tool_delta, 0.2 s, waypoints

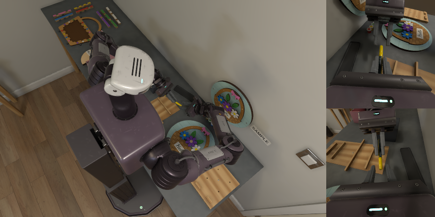R 171 1138 635, -64 59 49, 61 0 80, 30. L 117 1142 677, 64 59 -49, -61 0 -79, 11. Base. Camera 2063, 4 88 47, 100 -4 0

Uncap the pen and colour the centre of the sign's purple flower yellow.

R505501519500500500500 L500500500500500500490 B500500500
